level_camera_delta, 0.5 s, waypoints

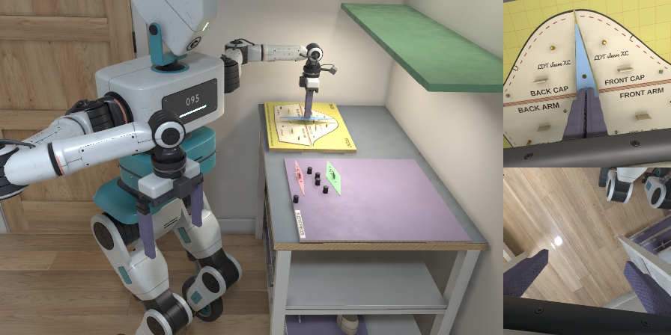R -151 628 769, 0 100 0, 62 0 79, 128. L 253 737 1709, 0 100 0, 1 0 -100, 1. Base. Camera 795, 1 51 86, 100 -3 0

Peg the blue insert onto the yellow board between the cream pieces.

R500500500 L500509500500500500499 B500500500
